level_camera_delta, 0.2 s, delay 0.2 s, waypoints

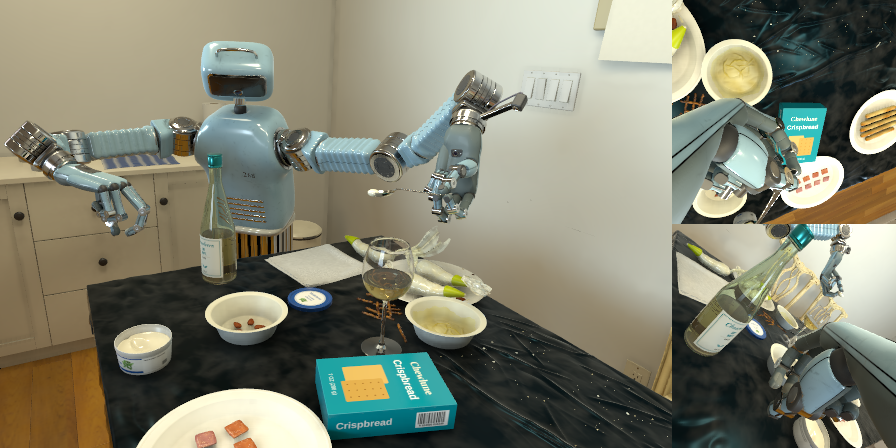R -427 357 937, 10 99 -14, 99 -11 -10, 17, tips 16 72 126, 26 105 128, 7 106 127, -10 63 72, -21 60 63. L 191 215 767, -57 0 -82, -8 -100 5, 0, tips 15 -76 126, 24 -88 126, 5 -89 126, -10 -64 57, -22 -63 51. Camera 513, 1 33 94, 100 -4 0

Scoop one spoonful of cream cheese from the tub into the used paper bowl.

R500500500501502500501t500499500i500500500m500500500r500500499l501500500 L582540537500499500501t501489495i498508496m500508497r500500500l501502501
